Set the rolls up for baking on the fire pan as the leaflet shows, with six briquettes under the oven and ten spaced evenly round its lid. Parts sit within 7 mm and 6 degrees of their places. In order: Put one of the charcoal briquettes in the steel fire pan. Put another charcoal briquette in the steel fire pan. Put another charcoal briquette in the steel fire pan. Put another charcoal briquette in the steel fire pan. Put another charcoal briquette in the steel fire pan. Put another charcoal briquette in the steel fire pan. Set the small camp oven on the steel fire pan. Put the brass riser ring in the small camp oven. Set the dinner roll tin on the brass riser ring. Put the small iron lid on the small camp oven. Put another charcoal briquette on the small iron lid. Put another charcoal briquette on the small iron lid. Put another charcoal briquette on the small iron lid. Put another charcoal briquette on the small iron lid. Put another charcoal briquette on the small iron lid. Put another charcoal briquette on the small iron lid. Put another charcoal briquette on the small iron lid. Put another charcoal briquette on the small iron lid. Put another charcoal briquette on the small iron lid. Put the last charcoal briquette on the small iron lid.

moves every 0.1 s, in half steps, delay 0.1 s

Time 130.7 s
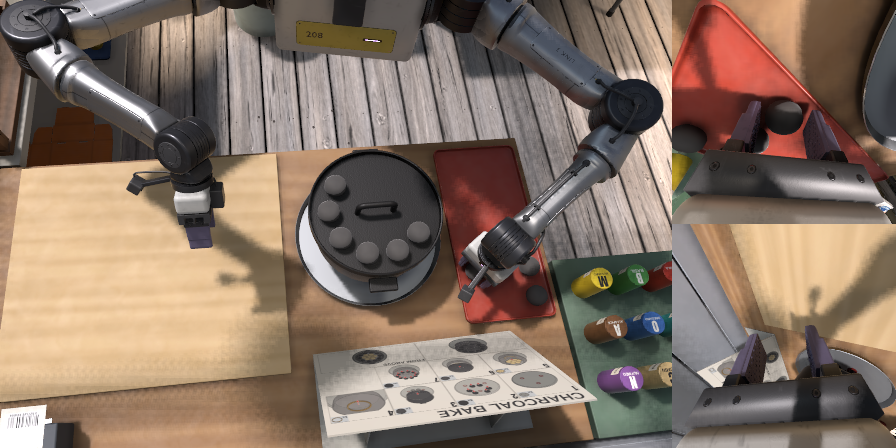C568 R455721331505585447492553584050e387682404 L595764330500600500434500575054e648695387

hold
L500500500502500499460
L500500500502500499460
L500500500500500500460
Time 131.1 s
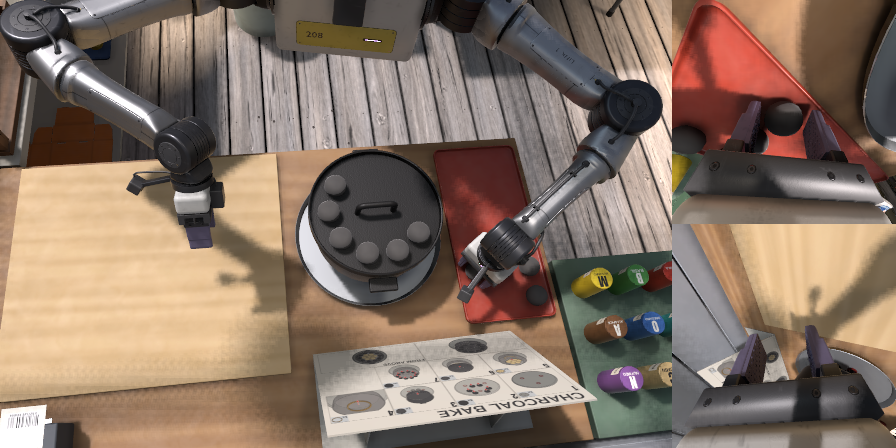C568 R455721331505585447492553584050e387682404 L595764330500600501434500575054e648695387

hold
L500500500500500500460
L500500500500500500490
L500490500500500500490
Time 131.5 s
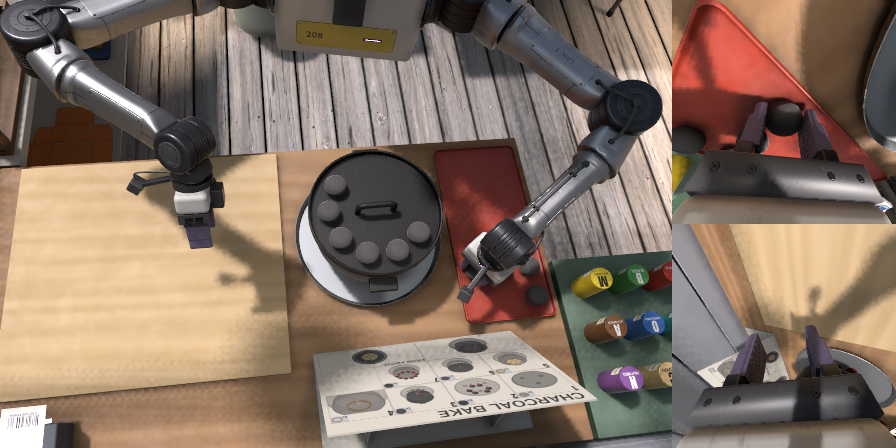C568 R455721331505585447492553584050e387682404 L595764330500600500434500575041e648695387

L500472500500500500490
L493442503
L483410511e505456507
L468388522500498500500
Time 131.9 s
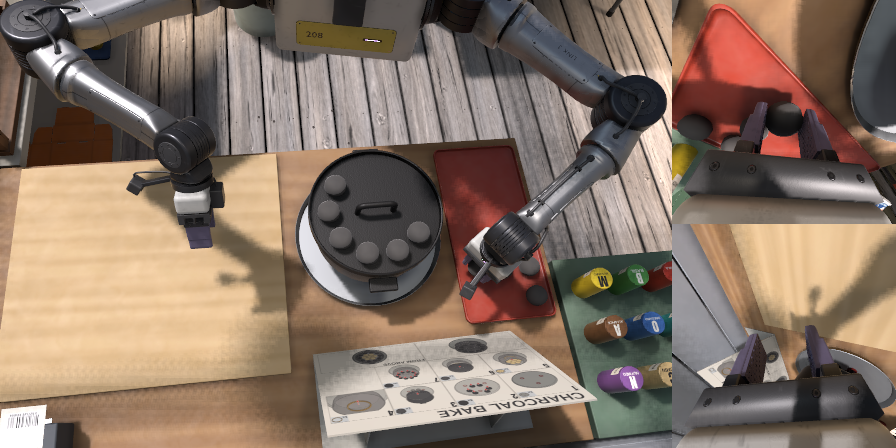C568 R455721331505585447492553584050e387682404 L594756330500600500434500575041e649693388

L453382532500496500500
L437386541500494500500
L424394548502494499500
L415406556502494499500e467448477
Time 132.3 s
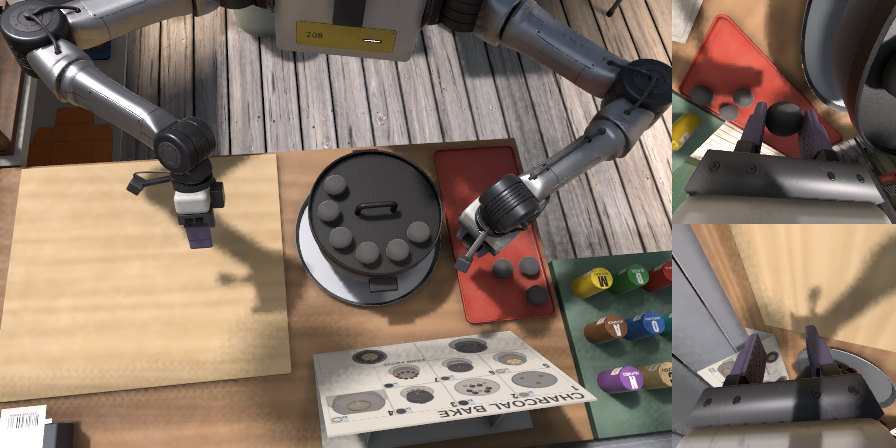C568 R455721331505585447492553584050e387682404 L583731337500600499432500573041e648683388

L408420561502494499500e461450473
L414452559500494500500e458462472
L427502549501494502500e463486472
L447538534
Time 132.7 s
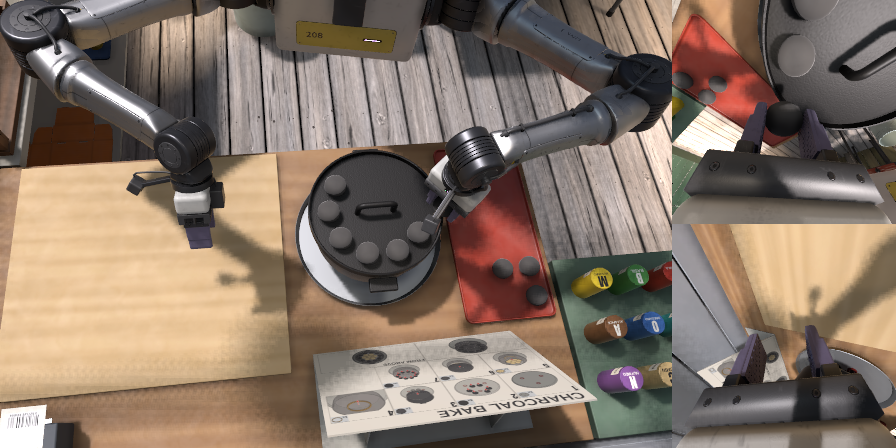C568 R455721331505585447492553584050e387682404 L567718348501600499429501571041e641673383

L471556518
L490550508
L499536503
L500520500
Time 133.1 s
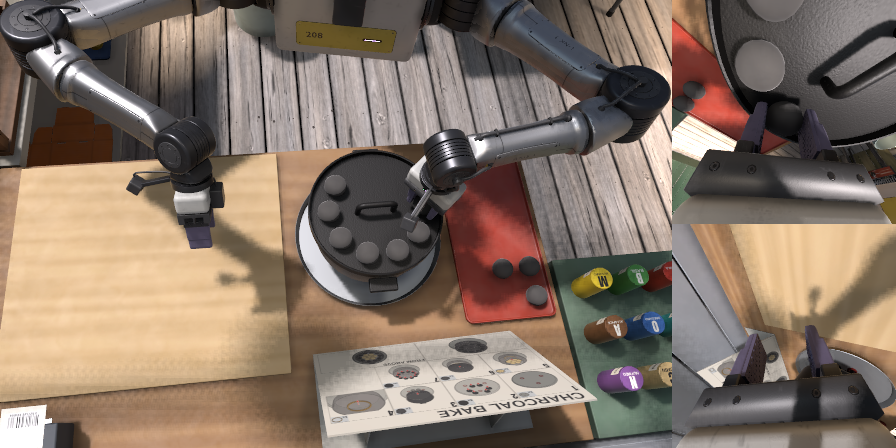C568 R455721331505585447492553584050e387682404 L559728353500600500428500569041e637676379

hold
hold
L500502500500500500513
hold
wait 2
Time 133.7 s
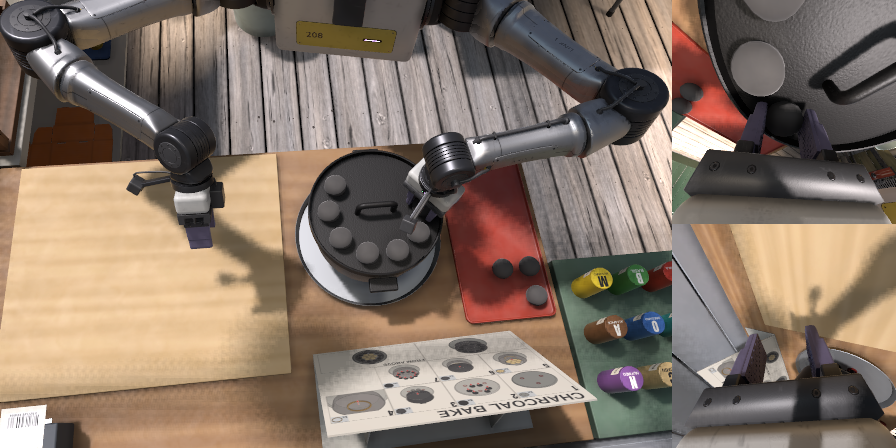C568 R455721331505585447492553584050e387682404 L559730353500600500428500569041e637677378

hold
hold
L500498500
L500484500
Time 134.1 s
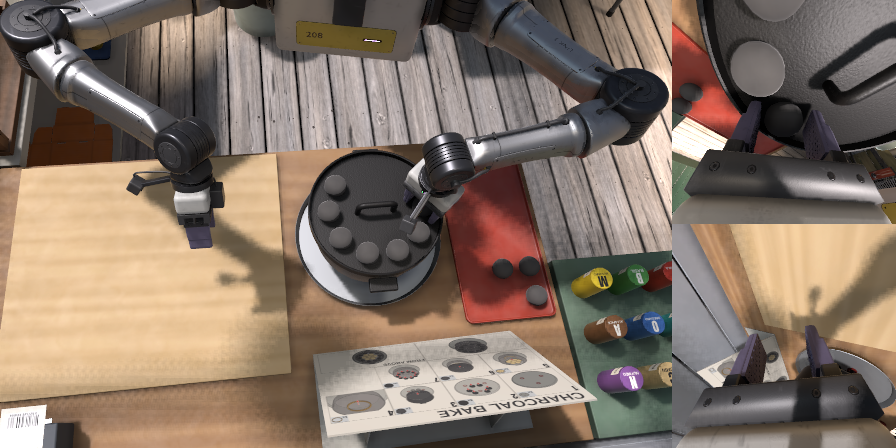C568 R455721331505585447492553584050e387682404 L559730353500600500428500569054e637677378

L504466499
L523454488
L549456478
L579486466
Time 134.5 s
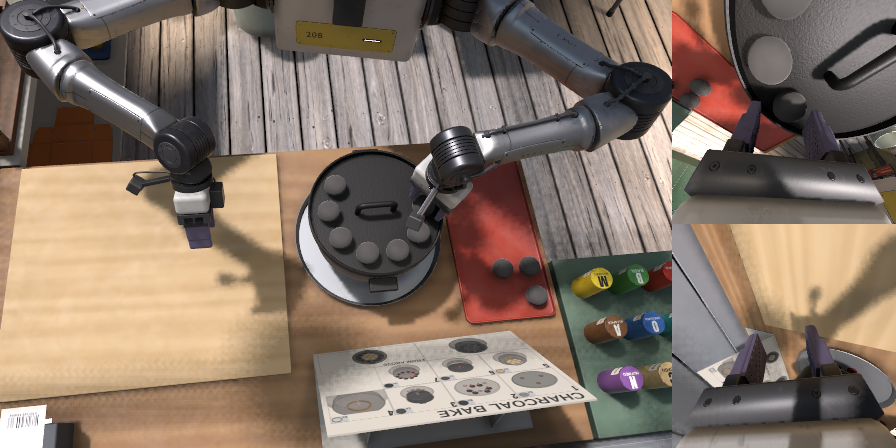C568 R455721331505585447492553584050e387682404 L563723351500600500428500569054e638675380

L599524458e553522546
L609554454e554532547
L607566455e545538542
L603574456e536540535
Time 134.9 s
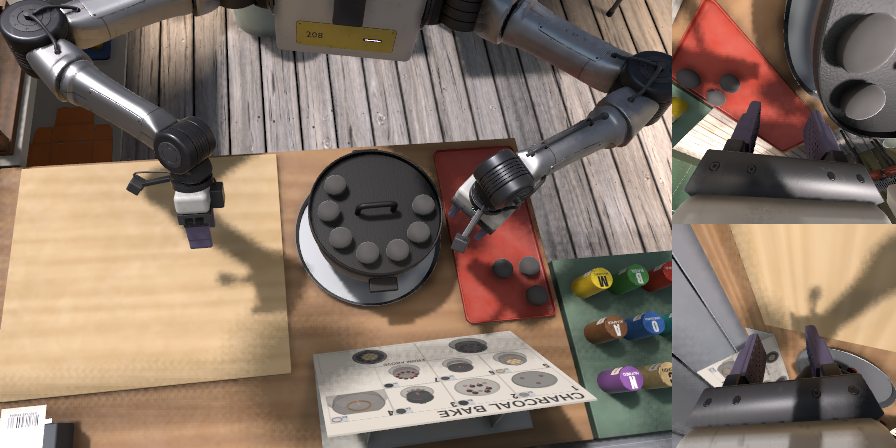C568 R455721331506585447492553584050e387682404 L583728342499600500428499569054e649679389

L598578458499500498500e530536531
L586574463e520528522
L573570468
L555562476
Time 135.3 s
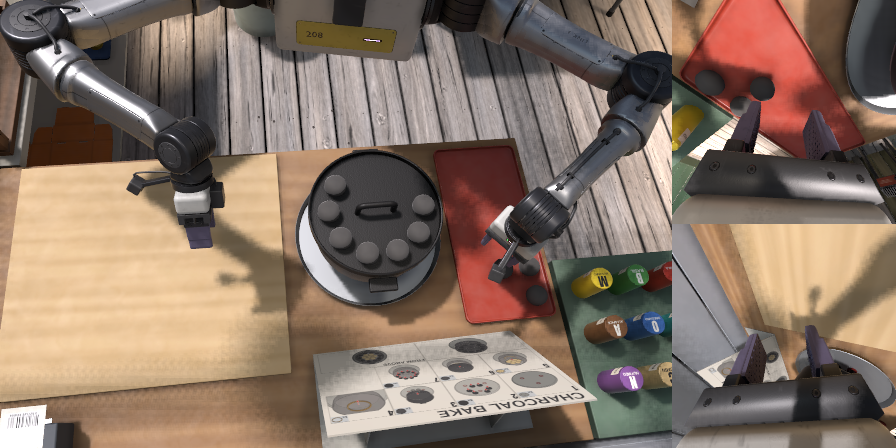C568 R455721331505585447492553584050e387682404 L603744334500600500428500569054e655686396

L535552486
L519538493
L507526497
L502514499
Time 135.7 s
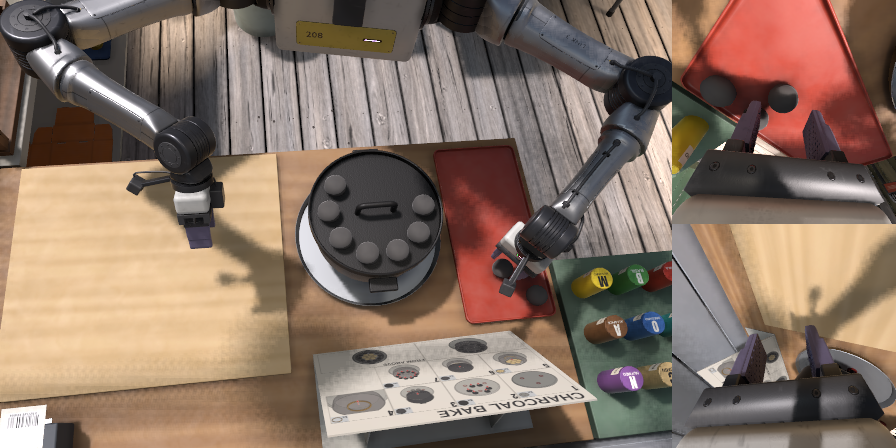C568 R455721331505585447492553584050e387682404 L610754332500600500428500569054e656691397

hold
hold
hold
L500520500
L499538498
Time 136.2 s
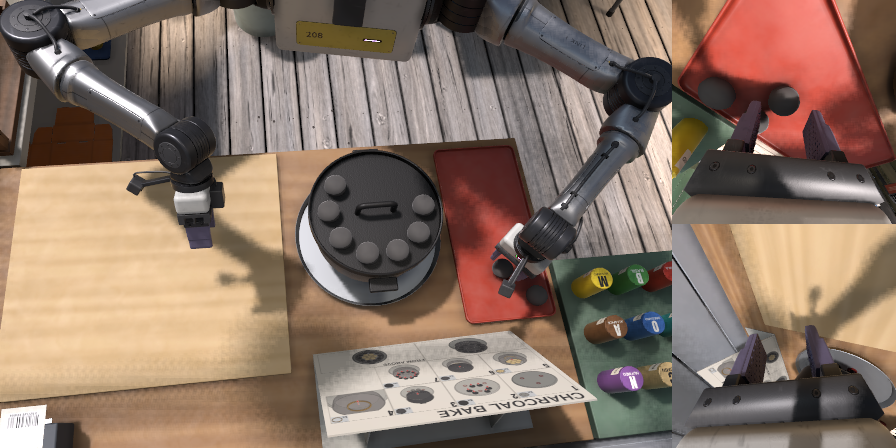C568 R455721331505585447492553584050e387682404 L610755332500600500428500569054e656691397

L498544501
L498536501
L500522500
hold
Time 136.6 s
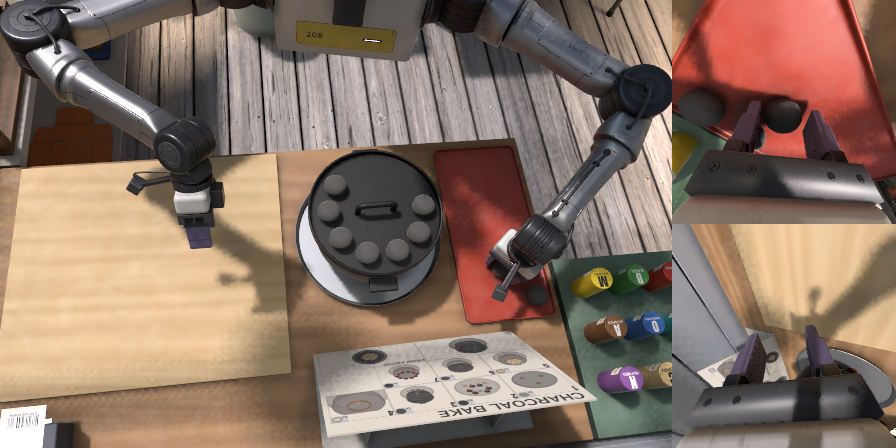C568 R455721331505585447492553584050e387682404 L610764332500600500428500569054e655694396

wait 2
L501500502500500500460
L500500500500500500460
L500500500500500500460
hold
L500500500500500500460
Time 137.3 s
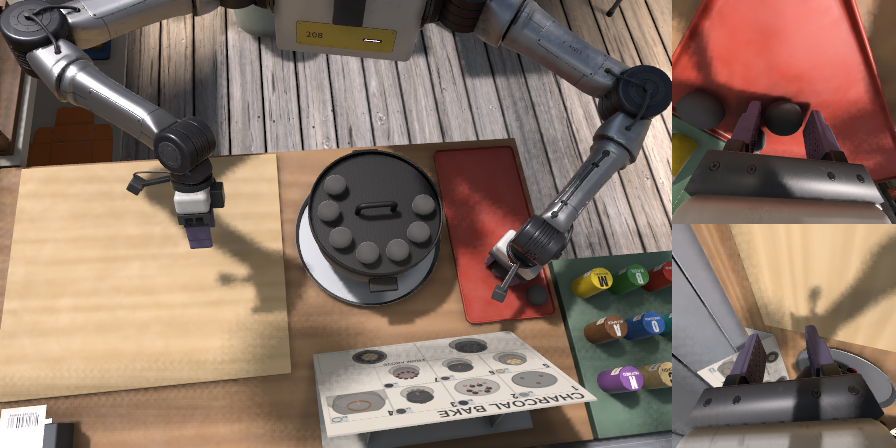C568 R455721331505585447492553584050e387682404 L610764332500600500428500569050e655695395

L500500500500500500460
L500500500500500500490
L500500500500500500490
L500490500500500500490
L498474501
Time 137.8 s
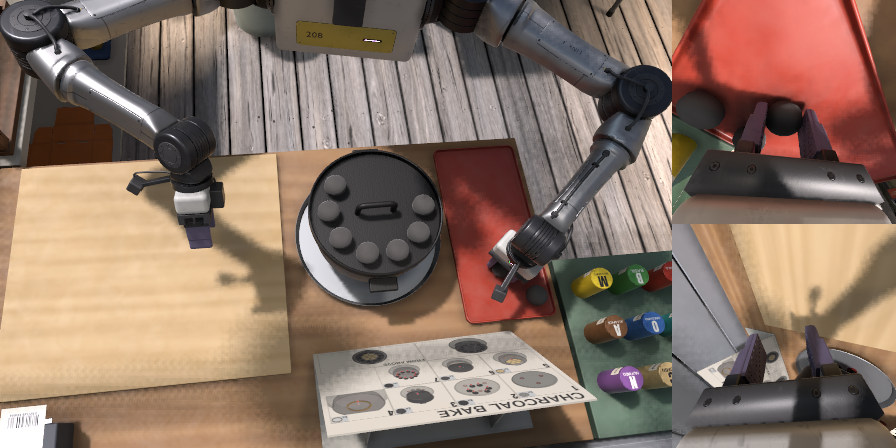C568 R455721331505585447492553584050e387682404 L610764332500600500428500569040e655695395

Re500500500 L488446507500498500500e504476505
L471418518500496500500e501464504
L448402532500488500500
L429402544500478500500
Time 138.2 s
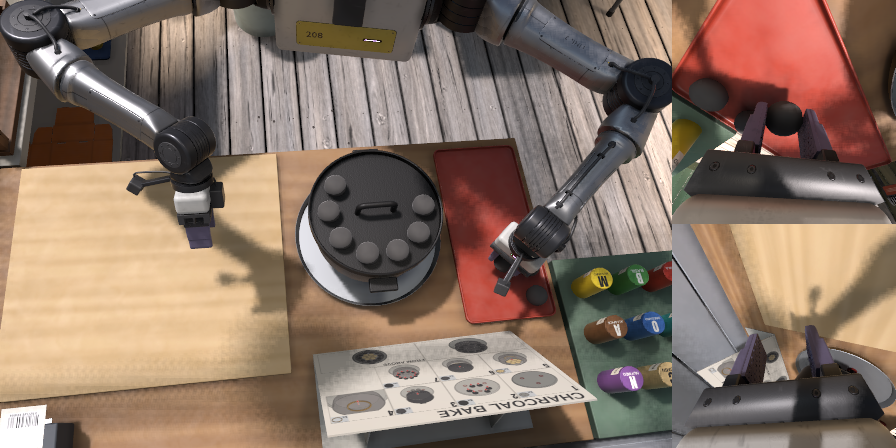C568 R455721331506585447492553584050e387682404 L607753333500600500427500568040e656690397

L414408554503472501500
L407416557503466501500
L401424559502464499500e473460470
L398430563500462500500e461456462
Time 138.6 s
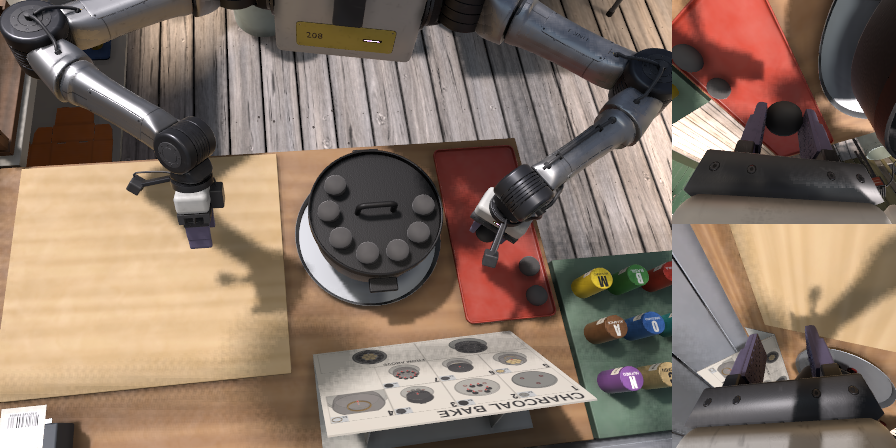C568 R455721331505585447492553584050e387682404 L593736342500600500417500556040e654683395

L394436564500462500500e452454457
L393448567501464502500e445452455
L398470563503468501500
L410502556503474501500
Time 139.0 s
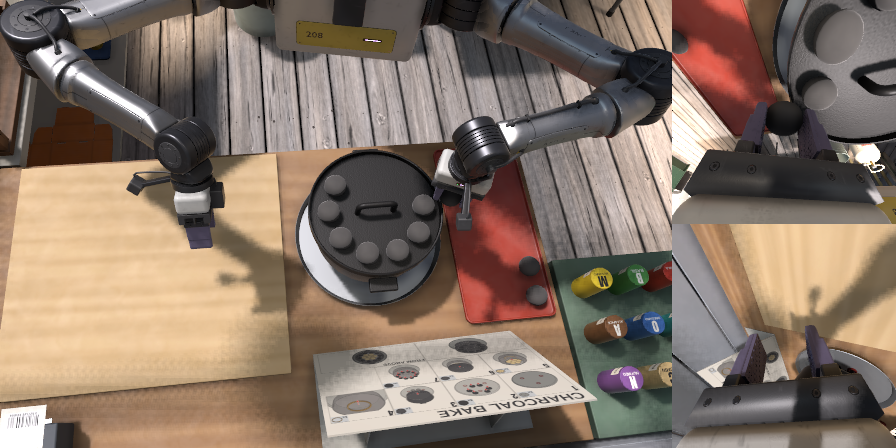C568 R455721331505585447492553584050e387682404 L568721357501600499404501529040e645674386

L433530542501482502500
L462548524
L485548510
L495536504
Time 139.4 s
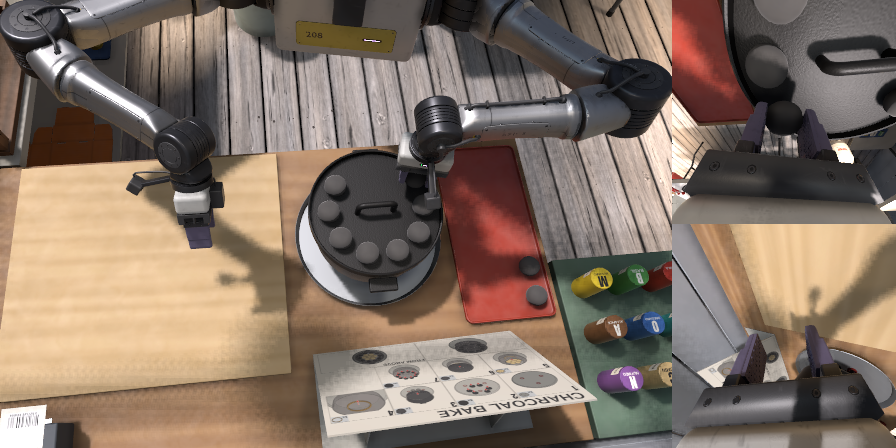C568 R455721331505585447492553584050e387682404 L554725365500600500401500515040e635672378

L498518501
hold
hold
L500502500500500500513
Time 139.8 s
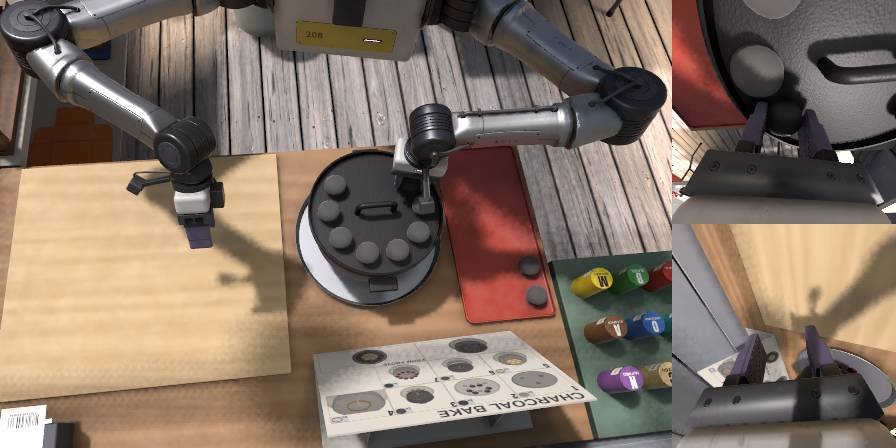C568 R455721331505585447492553584050e387682404 L554730366500600500401500516040e634675377

hold
hold
hold
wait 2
L500496500
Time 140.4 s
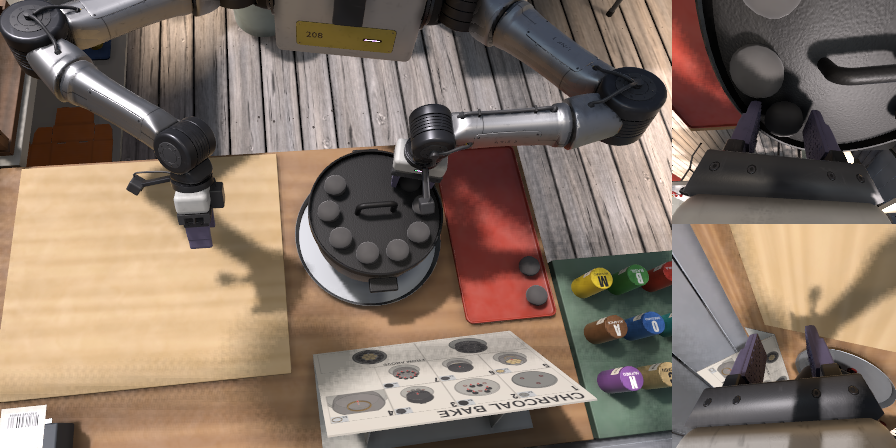C568 R455721331505585447492553584050e387682404 L554730366500600500401500515053e634675377

L500482500
L507464495
L533452485
L562454471500498500500e548486543
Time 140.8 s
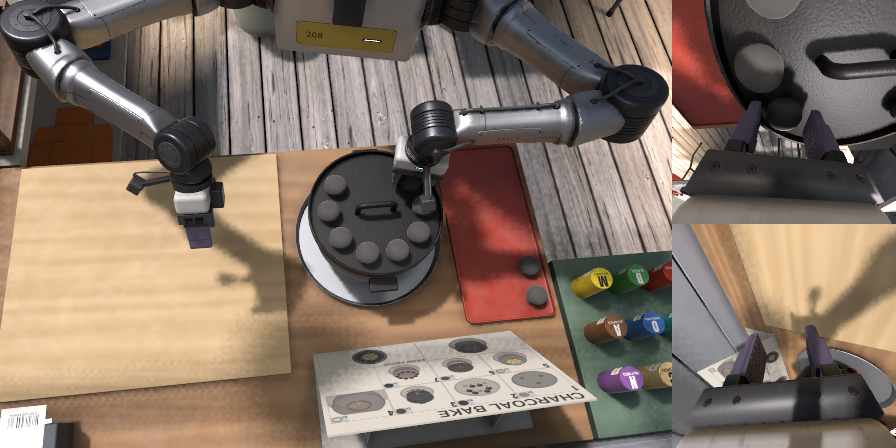C568 R455721331505585447492553584050e387682404 L554726366500600500401500516053e635673378

L592482456500494500500e566504557
L613516448502490499500
L618542446502488499500
L616552447499486498500
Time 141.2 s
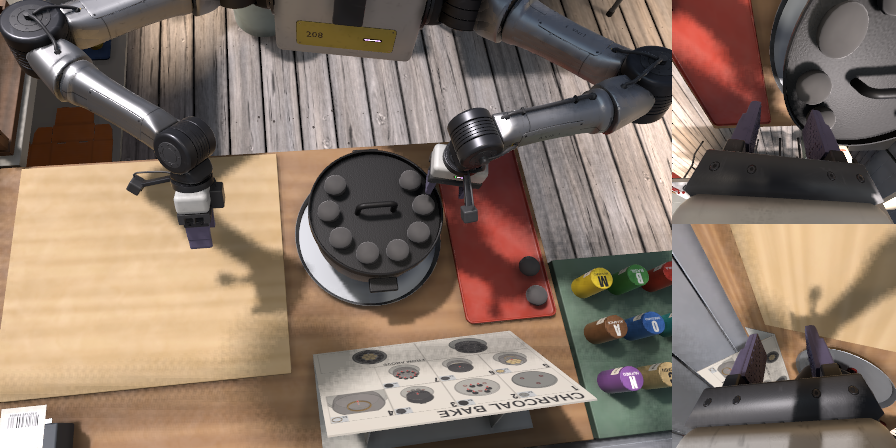C568 R455721331506585447492553584050e387682404 L572722357500600500401500512053e647674389

L616560445499486498500
L616562445499486498500
L616562445499486498500e528528538
L613560448497486499500e522520532
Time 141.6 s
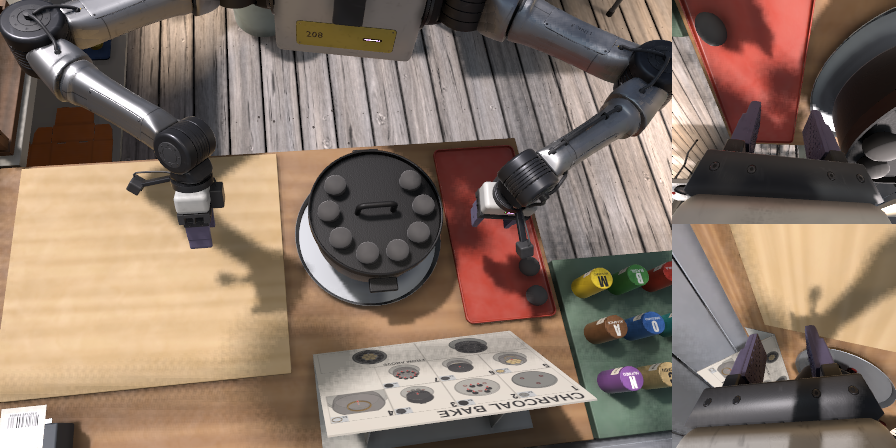C568 R455721331506585447492553584050e387682404 L596734346500600501400500502053e658684400

L603558452498486501500
L590556457500488500500
L568554466499492498500
L547550477497494499500
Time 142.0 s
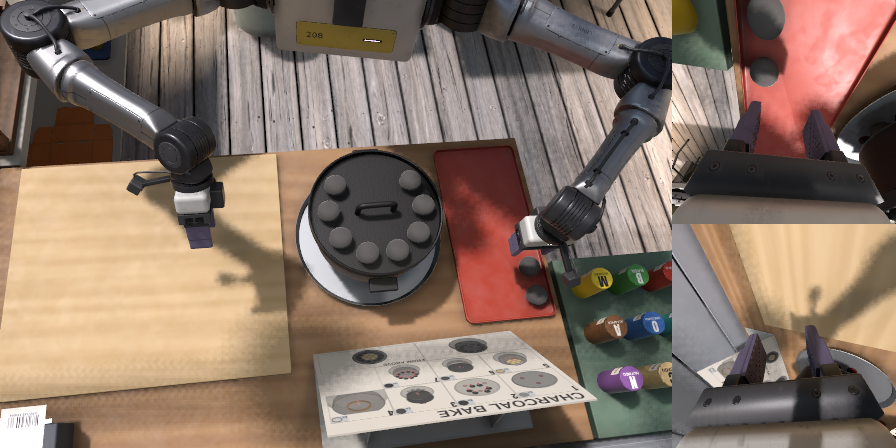C568 R455721331505585447492553584050e387682404 L618746337499600501400499492053e661688405

L523540488
L510528494
hold
L499504498
